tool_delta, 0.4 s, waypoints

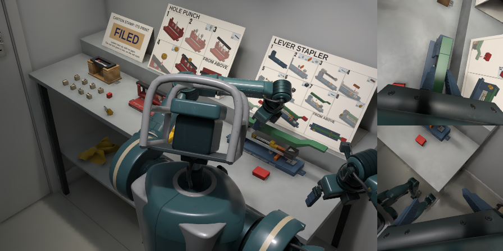R 376 780 776, -7 91 41, 98 -1 21, 105. L 255 845 1208, -20 89 41, 66 -19 73, 24. Base. Camera 966, 0 58 82, 100 -1 0

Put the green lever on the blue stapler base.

R500500500 L496501509518500508477
